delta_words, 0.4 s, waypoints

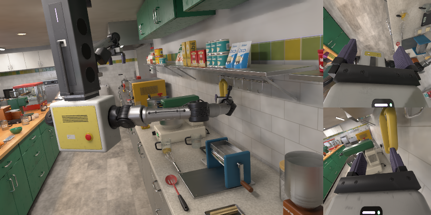R 363 313 1545, 1 -19 98, 99 11 1, 60. L -326 16 1751, 0 100 0, 96 0 -30, 94. Base. Camera 1588, -2 21 98, 99 11 0

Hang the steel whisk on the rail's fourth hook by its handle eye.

R left 60 down 37 near 23 tipnear 15 cw 6 tipright 4 L right 0 B500500500
